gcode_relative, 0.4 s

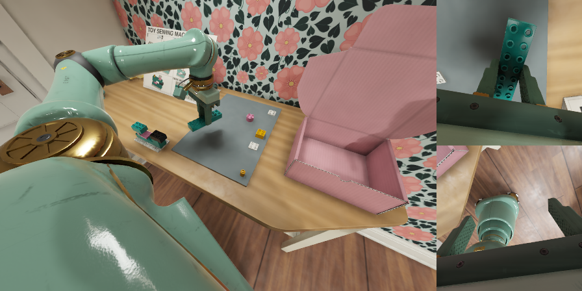R 457 -227 229, 0 0 -100, 0 -100 0, 110. L 396 399 97, 0 1 -100, 6 100 1, 31. Base. Head 49 49. Camera 160 59 423, 43 50 -75, 75 -66 0

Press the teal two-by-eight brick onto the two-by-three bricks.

T2 G91 G1 X-43.0 Y31.5 Z10.6 A-0.2 B0.0 C-15.8 S20.3
